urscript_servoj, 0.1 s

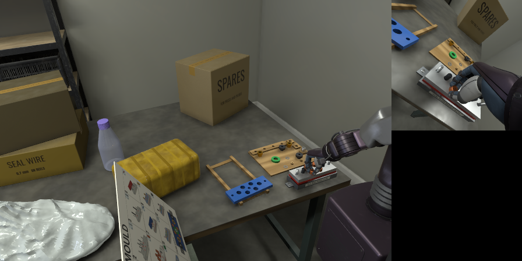R joints 116 51 -124 134 52 -61 87, 449 -127 57, 3 1 -100, 99 15 3, 8, tips 13 27 104, 21 47 105, 5 49 105, -8 35 47, -18 35 43. Torso joints 480. Base. Camera -256 405 741, 84 -14 -52, -20 -98 -7
servoj([2.0248, 0.8879, -2.1557, 2.3331, 0.9037, -1.0711, 1.5179])
rq_move(228)
set_thumb([0.013, 0.027, 0.104])
set_index([0.021, 0.047, 0.105])
set_middle([0.005, 0.049, 0.105])
set_ring([-0.008, 0.035, 0.047])
set_little([-0.018, 0.035, 0.043])
set_torso([0.480])
set_base([0.000, 0.000, 0.0000])

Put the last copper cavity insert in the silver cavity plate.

servoj([2.0232, 0.8860, -2.1562, 2.3302, 0.9060, -1.0683, 1.5155])
rq_move(232)
set_thumb([0.012, 0.026, 0.104])
set_index([0.021, 0.048, 0.105])
set_middle([0.005, 0.050, 0.105])
set_base([0.000, 0.000, 0.0004])
